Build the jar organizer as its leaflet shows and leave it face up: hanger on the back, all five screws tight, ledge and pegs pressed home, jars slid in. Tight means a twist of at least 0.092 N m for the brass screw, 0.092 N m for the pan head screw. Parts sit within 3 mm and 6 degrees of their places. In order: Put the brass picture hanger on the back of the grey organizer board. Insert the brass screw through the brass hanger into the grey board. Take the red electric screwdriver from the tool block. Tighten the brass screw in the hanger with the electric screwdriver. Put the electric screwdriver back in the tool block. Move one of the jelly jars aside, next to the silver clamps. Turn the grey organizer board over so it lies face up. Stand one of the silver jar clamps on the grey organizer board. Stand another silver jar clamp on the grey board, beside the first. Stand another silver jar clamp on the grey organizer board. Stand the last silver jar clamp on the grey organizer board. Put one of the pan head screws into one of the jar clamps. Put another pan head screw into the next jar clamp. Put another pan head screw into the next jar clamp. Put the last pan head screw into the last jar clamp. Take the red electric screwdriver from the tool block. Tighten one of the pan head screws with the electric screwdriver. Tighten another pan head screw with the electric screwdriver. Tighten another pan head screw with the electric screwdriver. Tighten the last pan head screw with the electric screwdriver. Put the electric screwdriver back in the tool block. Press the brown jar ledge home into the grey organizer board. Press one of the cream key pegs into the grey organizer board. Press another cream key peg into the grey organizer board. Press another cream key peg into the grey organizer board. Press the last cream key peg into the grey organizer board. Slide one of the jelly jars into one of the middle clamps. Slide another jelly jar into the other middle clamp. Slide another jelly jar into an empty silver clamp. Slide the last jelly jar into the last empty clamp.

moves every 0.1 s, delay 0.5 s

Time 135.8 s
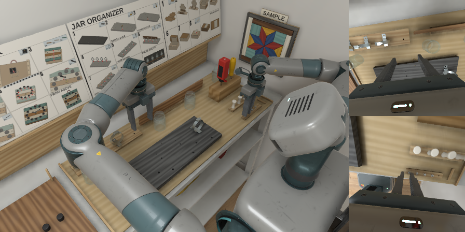C543 R586710480498600498572503569021e671643462 L463692443500600501571499571077e441631361

L488501497
hold
hold
L500498499500501500500
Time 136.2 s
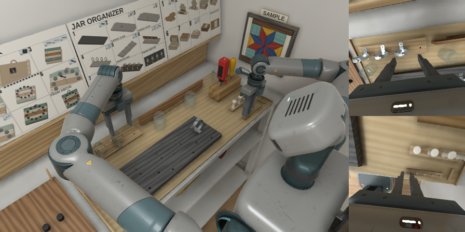C543 R586710480498600498572503569021e671643462 L442695439500600500571500571077e435633354

hold
hold
L501508498
L501518498
L501528498
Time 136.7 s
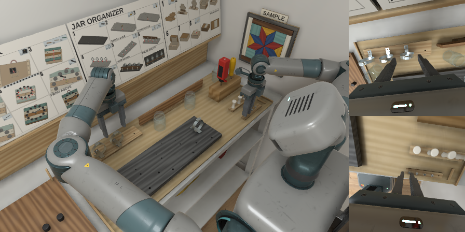C543 R586711480498600498572503569021e671643462 L438696438500600500571500571077e434634352

L500531499
L500529499
L500524499
L500514498
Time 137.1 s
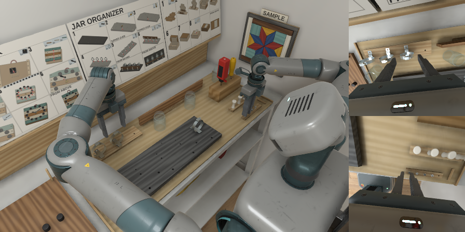C543 R586711480498600498572503569021e671643462 L438697438500600500571500570077e434634353

hold
hold
hold
L500499499500500500460
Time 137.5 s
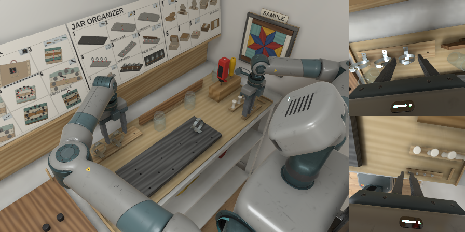C543 R586711480498600498572503569021e671643462 L438707438500600500571500570077e433641353

L500499499500500500460
L500499499500500500460
L500499499501500500490
L500499498501500500490
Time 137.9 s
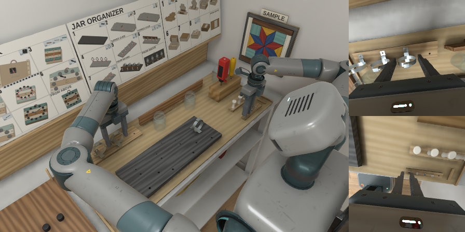C543 R586711480498600498572503569021e671643462 L438711438500600500571500570077e433643352

L500499498500500500490
hold
hold
hold
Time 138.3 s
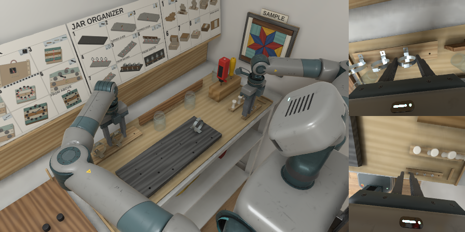C543 R586711480498600498572503569021e671643462 L438711438500600500571500570063e433643353

hold
hold
hold
L501488499e502492502
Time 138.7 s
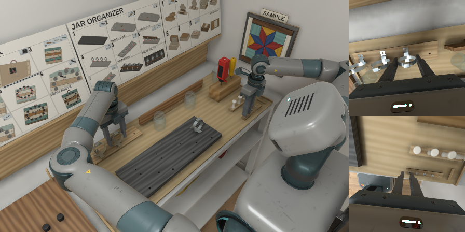C543 R586711480498600498572503569021e671643462 L438711438500600500571500570063e433643352

L504477499e502486501
L518472498e503483503
L534477496
L550484495
L559490494
L563494494
L564495494e512496515
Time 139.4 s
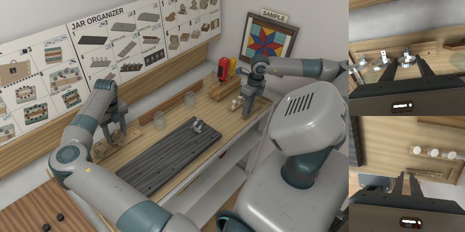C543 R586710480498600498572503569021e671643462 L438708438500600500571500570063e433640352

L564495495e515494518
L565495494
L565495494
L564494494
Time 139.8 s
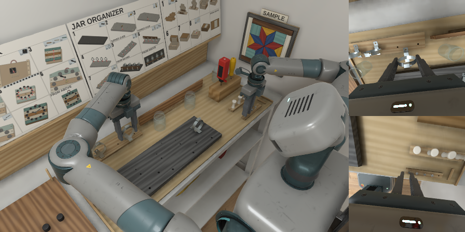C543 R586710480498600498572503569021e671643462 L454701437499600500571500570063e435637354

L563495494
L559497495
L544505496
L526512497
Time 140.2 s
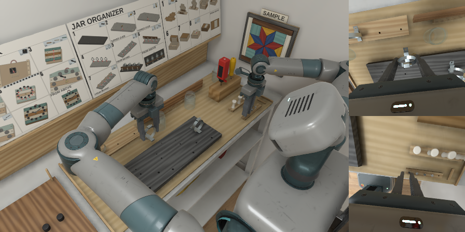C543 R586711480498600498572503569021e671643462 L477700436499600500571500570063e439635360

L510511497
L503505498
hold
hold
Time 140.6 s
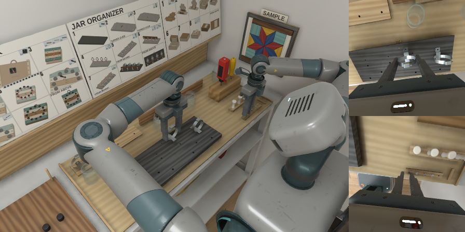C543 R586711480498600498572503569021e670643462 L497699435499600500571500570063e447634368

hold
L500501499
L499503499
L499505498
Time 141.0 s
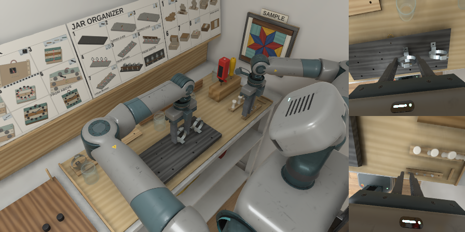C543 R586711480498600498572503569021e670643462 L506702434500600500571500570063e450636371

L500505498
L500506498
L500506499
L500506499
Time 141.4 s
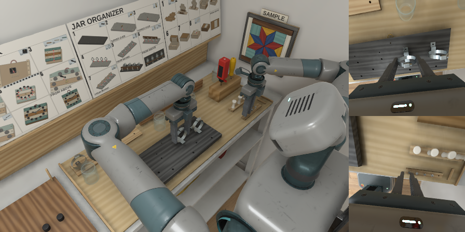C543 R586711480498600498572503569021e670643462 L507702434500600500571500570063e450636371

L500505499
L500503499
hold
hold
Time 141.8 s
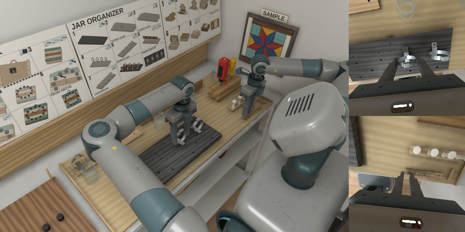C543 R586711480498600498572503569021e670643462 L506705434500600500571500570063e450637371

hold
L500501499500499500514
hold
hold
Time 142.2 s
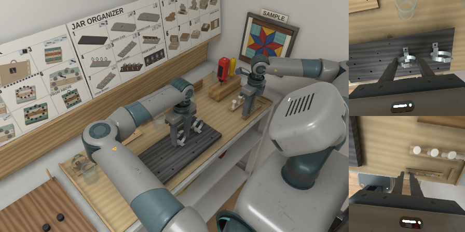C543 R586710480498600498572503569021e670643462 L506707434500600500571500570063e450639371

L500499498
L500493498
L500482498e501488500
L498469498e501479499
L495457498
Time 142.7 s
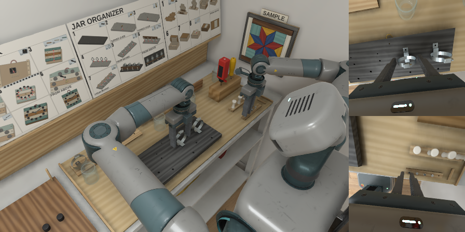C543 R586711480498600498572503569021e670643462 L506707435500600500571500571077e450639371

L484457496
L465467494
L448481492
L439490491
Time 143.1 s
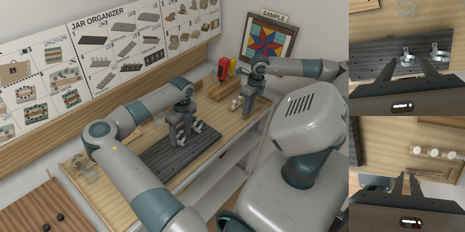C543 R586711480498600498572503569021e670643462 L506705434500600500571500571077e450638371

L438496491
L438500490
L439504490e478505473
L439506490e480503473
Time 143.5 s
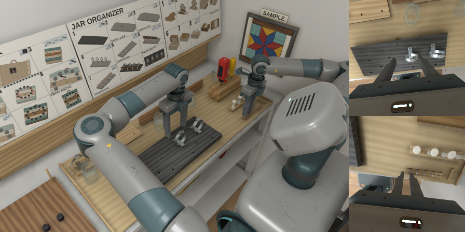C543 R586711480497600498572503569021e670643462 L498690433500600500571500571077e447629367

L438507491
L438507491
L438507491
L439507490
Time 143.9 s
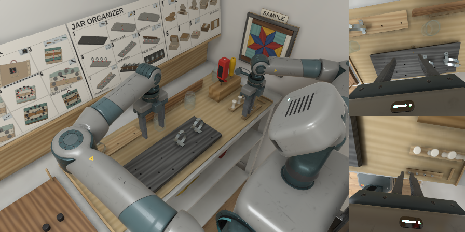C543 R586711480498600498572503569021e670643462 L476689430500600500571500571077e437630356

L439507490
L440507490
L446506491
L457504493
